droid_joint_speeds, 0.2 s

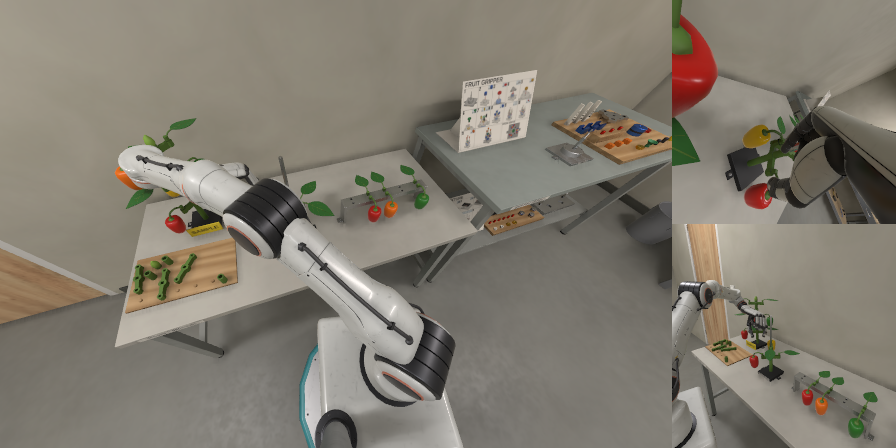R joints -53 50 55 -89 126 48, 564 385 234, -13 -38 -91, 72 -67 18, 32, tips 21 30 177, 22 103 178, 9 62 106, -14 57 94, -30 55 84. Torso joints 463. Base. Camera 15 152 801, 60 -6 -80, -9 -100 0

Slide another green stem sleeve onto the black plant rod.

[-0.27, 0.23, -0.01, 0.19, 0.27, 1.21, 0.77, 0.000, 0.000, 0.000, 0.000, 0.000, 0.000, 0.000, 0.000, 0.000, 0.000, 0.000, 0.000, 0.000, 0.000, 0.000, 0.000, 0.000, 0.000, 0.00]
